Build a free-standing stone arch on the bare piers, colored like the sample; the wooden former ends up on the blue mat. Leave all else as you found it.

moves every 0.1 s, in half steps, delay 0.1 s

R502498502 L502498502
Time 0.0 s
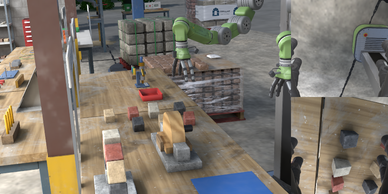C515 R542613750500600500536500407126t518426647i518574647m482574647r482426647e600570798 L648628676500600500464500593126t518574647i518426647m482426647r482574647e684584743

R502500517500504500500t500506500i500494500m500494500r500506500 L485496503500516498500
R503502540500508500500t500512500i500489500m500489500r500511500 L459494501501542496500
R501506560500516500500t500511500i500489500m500489500r500511500 L435492508500568492500
R501506568500524500500t500509499i500490499m500490499r500510499 L422490517497586487500
R502508572500532500500t500506500i500489500m500489500r500511500e513518542 L419486531493596484500
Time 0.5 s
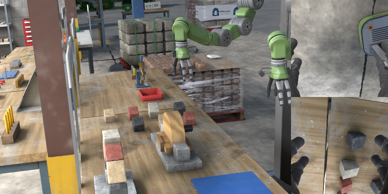C515 R542614758500600500528500404107t518438647i518562647m482562647r482438647e601573802 L639627677505600499499501600126t518574647i518426647m482426647r482574647e680584739

R504508573500536500500t500505500i500489500m500489500r500511500 L423484540492596482500
R504506575500538500500t500505500i500488500m500488500r500512500 L429482550488596479500
R506508575500538498500t500507500i500490500m500490500r500510500 L435480559486594478500
R505506579500540498500t500508500i500496500m500496500r500504500 L440476564484594478500
R506508583500544500500t500508500i500497500m500497500r500503500 L445478570486592478500
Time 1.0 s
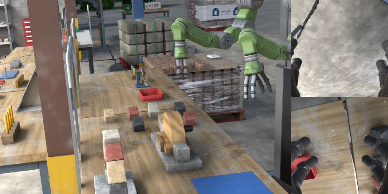C515 R543616777500600499495499400081t518448647i518546647m482546647r482454647e605579813 L619622688516597480577501564126t518574647i518426647m482426647r482574647e672585739

R505508587500548500500t500498500i500497500m500497500r500503500 L451478573488590479500
R506508592500550498500t500507500i500481498m500481498r500519498 L455476574490588481500
R506506598500554498500t500501500i500499500m500499500r500501500 L460474575493584486500
R508508602502556500500i500502500m500502500r500498500 L467476574496580489500
R509508607502558500500t500501500i500508501m500508501r500492501 L471476573499580494500
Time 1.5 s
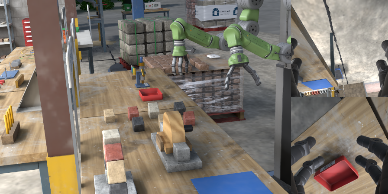C515 R544618801500600499451499413066t518455647i518537646m482537646r482463646e611583825 L606616707506591460599489489126t518574647i518426647m482426647r482574647e672590746

R508508609500560498500i500504500m500504500r500496500 L473476574503578497500
R508508610500562498500 L477476573504576499500
R508508610502562500500 L480476571506574501500
R508506610502562500500 L482476572507572506500
R508506610502560498500 L484476570506572508500
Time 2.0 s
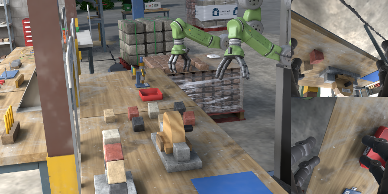C515 R545620830500600499412499452070t518456647i518543647m482543647r482457647e616586837 L599610726480592466568488428126t518574647i518426647m482426647r482574647e676594749

R508506610502560498500 L486476571506572510500
R510508609502560500500 L486476573508572510500
R508508609502560500500 L488476573508572512500
R508506609502558500500 L489474573508572512500
R507506604502552500500 L489474575508576512500
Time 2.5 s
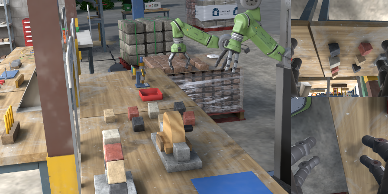C515 R547623859500600499400500506071t518456647i518543647m482543647r482457647e618588847 L594604746457590493510497401126t518574647i518426647m482426647r482574647e679597750

R507506596502546500500 L490474580508580512500
R504506581500536500500 L493478574508576512500
R504506562500522500500 L494480562506564510500
R505504540502510500500 L497488540503544505500
L500494516502520502500
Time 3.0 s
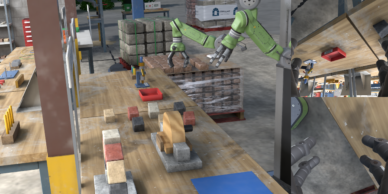C515 R548625881500600499407501538071t518456647i518543647m482543647r482457647e615589855 L591598766455585526449500414126t518574647i518426647m482426647r482574647e676597749

hold
L505498497
hold
R502498500
hold
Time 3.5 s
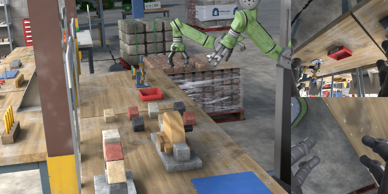C515 R548625882500600500407500538071t518456647i518543647m482543647r482457647e615590856 L591597767456585529445500417126t518574647i518426647m482426647r482574647e675596749

hold
L504498499
hold
hold
hold
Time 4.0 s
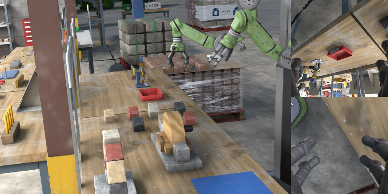C515 R548625882500600500407500538071t518456647i518543647m482543647r482457647e615590856 L591597767456585529445500416126t518574647i518426647m482426647r482574647e676596749

L502500498
R502498498 B504502504
B511506509
B519510516
B526514522
B532518529
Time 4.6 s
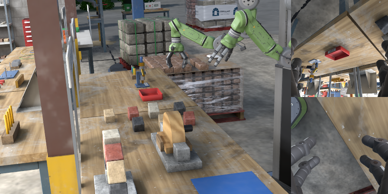C515 R544625876499600499407500536071t518456647i518543647m482543647r482457647e611590851 L590597763455585527447499415126t518574647i518426647m482426647r482574647e674596746

B538522534
B543525538
B548527542
B552530546
B555532549
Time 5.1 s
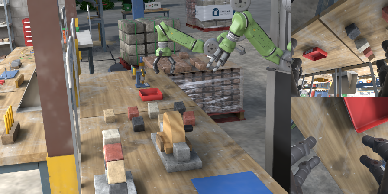C515 R520625838500600500403500524071t518456647i518543647m482543647r482457647e591590822 L581597731452585522458500409126t518574647i518426647m482426647r482574647e667596726

B557533551
B558534552
B558534552
B558534552
B556533550
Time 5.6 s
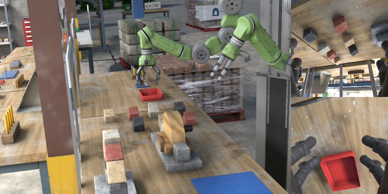C515 R496625778500600500400500505071t518456647i518543647m482543647r482457647e569590776 L575598684449585513476500403126t518574647i518426647m482426647r482574647e661596695

B554532548
B551529545
B547526542
B542524537
B536521532
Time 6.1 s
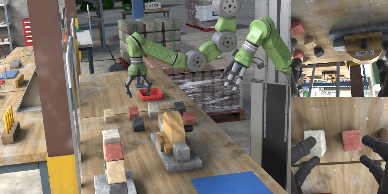C515 R484625719500600500401500488071t518456647i518543647m482543647r482457647e556590730 L578598640448585504493500400126t518574647i518426647m482426647r482574647e661596666

B530517527
B524513522
B517509515
B509505508
hold
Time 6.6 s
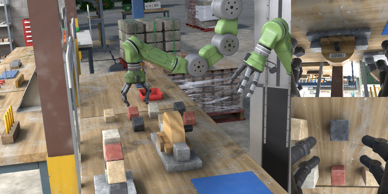C515 R483625687500600500402500479071t518456647i518543647m482543647r482457647e553590705 L584598617447585499502500400126t518574647i518426647m482426647r482574647e663596651

hold
hold
hold
hold
hold
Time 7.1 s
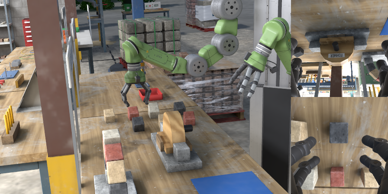C515 R482625687500600500402500478071t518456647i518543647m482543647r482457647e552590703 L584597617447585498502500400126t518574647i518426647m482426647r482574647e663596650

hold
hold
hold
R505514505 L473510508495498493500t500498500i500502500m500502500r500498500
R505530505500502500500t500501500e508516502 L438528511491494484500t500492500i500508500m500508500r500492500
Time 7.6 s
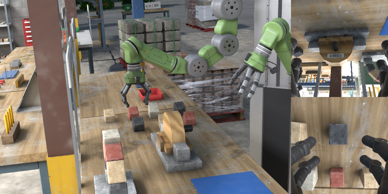C515 R482625686500600500402500478071t518456647i518543647m482543647r482457647e552590703 L584597617447585498503500400126t518574647i518426647m482426647r482574647e663596650

R503546505500504500500e511516505 L405548513487490466500t500488500i500512500m500512500r500488500
R503554505500504500500e515516505 L385562517482486455500t500489500i500511500m500511500r500489500
R503548507500504500500e513520505 L384560523476486460500t500492500i500511500m500511500r500489500e422478499
R503532507 L394556525474488471500t500494500i500511500m500511500r500489500
R505512505 L398552526473488482500t500495500i500511500m500511500r500489500
